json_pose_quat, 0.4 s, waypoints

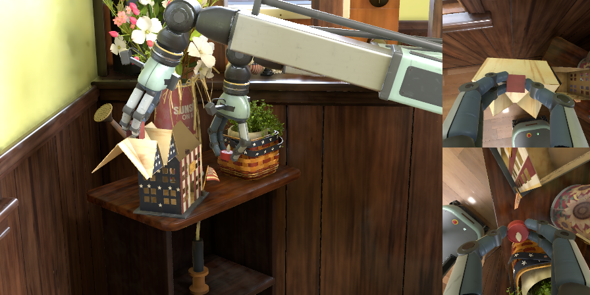R 669 -153 832, 13 -2 -99, 78 -62 12, 29, tips 0 -22 145, 12 22 146, -12 25 146. L 819 118 974, 43 -8 -90, -18 -98 0, 23, tips 0 20 144, 12 -20 146, -12 -20 146. Camera 461 1502 1361, 13 -95 -30, -99 -13 -2
{"right": {"position": [0.669, -0.153, 0.832], "rotation": [0.037, 0.898, 0.435, 0.056], "gripper": 0.029, "thumb": [0.000, -0.022, 0.145], "index": [0.012, 0.022, 0.146], "middle": [-0.012, 0.025, 0.146]}, "left": {"position": [0.819, 0.118, 0.974], "rotation": [0.019, 0.970, -0.089, 0.226], "gripper": 0.023, "thumb": [0.000, 0.020, 0.144], "index": [0.012, -0.020, 0.146], "middle": [-0.012, -0.020, 0.146]}}

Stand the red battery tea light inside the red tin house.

{"right": {"position": [0.697, -0.089, 0.897], "rotation": [0.026, 0.978, 0.184, 0.099], "gripper": 0.014, "thumb": [0.000, -0.010, 0.141], "index": [0.012, 0.015, 0.144], "middle": [-0.012, 0.014, 0.143]}, "left": {"gripper": 0.008, "thumb": [0.000, -0.008, 0.131], "index": [0.012, 0.002, 0.137], "middle": [-0.012, 0.002, 0.137]}}
